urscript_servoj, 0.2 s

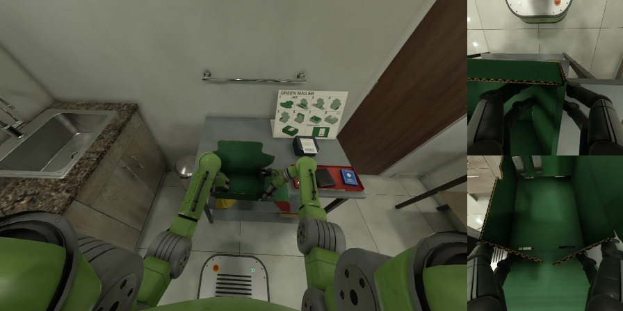R joints 12 -15 75 21 75 -110 21, 487 -120 830, 1 65 -76, 100 -2 0, 126, tips 18 -81 143, 18 88 140, -18 62 148, -18 -56 148. L joints -13 -24 66 59 43 -117 -39, 462 94 833, 7 -8 -99, 2 100 -8, 40, tips 18 28 146, 18 -27 146, -18 -25 146, -18 28 146. Torso joints 733. Base. Camera 103 3 1573, 61 3 -79, 5 -100 0
servoj([0.2093, -0.2645, 1.3096, 0.3646, 1.3129, -1.9173, 0.3728]) # right
rq_move(0) # right
set_thumb([0.018, -0.081, 0.143]) # right
set_index([0.018, 0.088, 0.140]) # right
set_middle([-0.018, 0.062, 0.148]) # right
set_ring([-0.018, -0.056, 0.148]) # right
servoj([-0.2242, -0.4271, 1.1503, 1.0245, 0.7478, -2.0431, -0.6724]) # left
rq_move(175) # left
set_thumb([0.018, 0.028, 0.146]) # left
set_index([0.018, -0.027, 0.146]) # left
set_middle([-0.018, -0.025, 0.146]) # left
set_ring([-0.018, 0.028, 0.146]) # left
set_torso([0.733])
set_base([0.000, 0.000, 0.0000])

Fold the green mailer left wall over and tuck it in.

servoj([0.2015, -0.2572, 1.2790, 0.3683, 1.3009, -1.8838, 0.3492]) # right
set_thumb([0.019, -0.068, 0.148]) # right
set_index([0.018, 0.082, 0.143]) # right
set_middle([-0.018, 0.054, 0.150]) # right
set_ring([-0.018, -0.051, 0.150]) # right
servoj([-0.2234, -0.4205, 1.1484, 1.0188, 0.7524, -2.0412, -0.6720]) # left
rq_move(177) # left
set_thumb([0.018, 0.024, 0.145]) # left
set_middle([-0.018, -0.023, 0.145]) # left
set_ring([-0.018, 0.022, 0.145]) # left
set_torso([0.732])
